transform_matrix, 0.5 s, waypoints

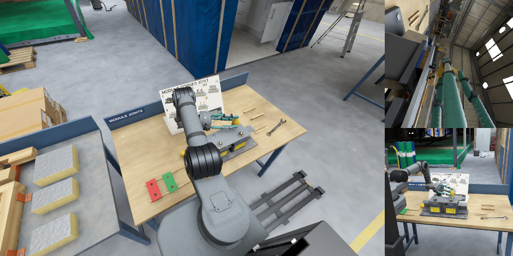R 433 -367 994, -51 -86 0, 76 -44 48, 47. Base. Camera 9 131 1637, 58 -31 -76, -47 -88 0
matrix: 0.417 0.755 -0.505 0.433 -0.240 -0.444 -0.863 -0.367 -0.876 0.482 -0.004 0.994; gripper: 0.047
base: 0.000 0.000 0.000

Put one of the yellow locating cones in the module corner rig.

matrix: 0.429 0.754 -0.498 0.432 -0.238 -0.438 -0.867 -0.367 -0.871 0.490 -0.009 0.983; gripper: 0.036
